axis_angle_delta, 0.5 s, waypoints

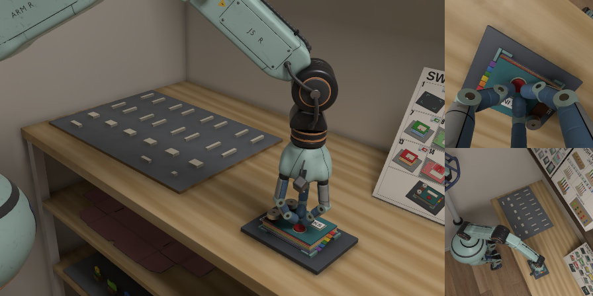R 387 -447 64, -1 -1 -100, -1 100 -1, 8, tips 0 -14 146, 10 6 145, -10 6 145. Base. Camera -264 -878 580, 64 62 -44, 70 -71 2

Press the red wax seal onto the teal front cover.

position: -5.0 2.7 6.8; gripper: 9.0; thumb: 0.0 -3.9 0.1; index: 3.5 2.0 0.2; middle: -3.5 2.1 0.2
base: 0.0 0.0 0.0
